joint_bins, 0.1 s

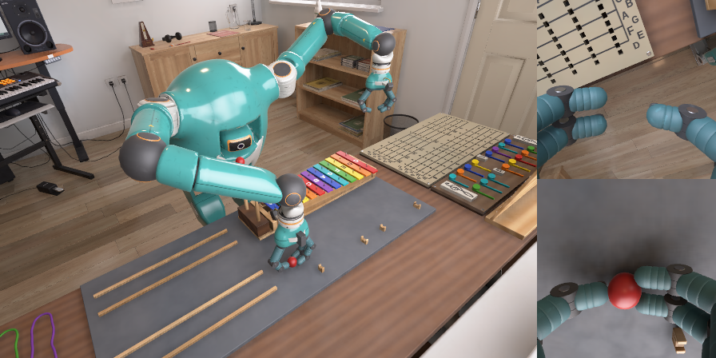R joints 122 57 -102 95 -80 67 155, 546 -149 17, 0 0 -100, 9 100 0, 18, tips 0 -21 130, 12 14 132, -12 13 132. L joints 90 131 -64 121 -66 80 -106, 338 470 172, 0 0 -100, -52 -85 1, 28, tips 0 24 129, 12 -22 131, -12 -22 130. Torso joints 356. Base. Camera 956 -511 662, -66 49 -57, 64 77 -7

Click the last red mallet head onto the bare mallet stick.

130 129 129 129 129 130 128 2 128 132 126 128 125 126 128 125 126 128 128 128 128 128 128 128 58 128 128 128 128 128 128 128 128 128 128 128 128 128
